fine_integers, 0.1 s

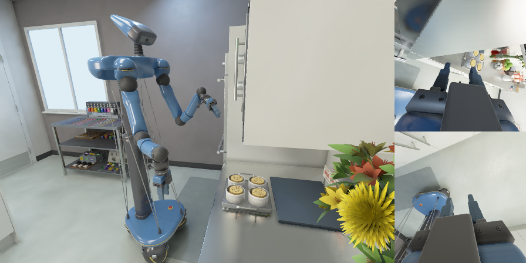R 472 -546 64, 0 0 -100, 0 -100 0, 37. L 582 71 349, 67 -30 -67, 25 -77 59, 47. Base. Camera 952 -1273 663, -35 89 -30, 93 36 -2
47225,-54576,6418,-31390,55,-71,3689,58184,7053,34943,24121,6208,8601,4704,0,0,0

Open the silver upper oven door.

46593,-53991,7117,-31455,60,-169,3689,57440,7739,35340,24032,6191,8639,4705,-3342,3153,1046
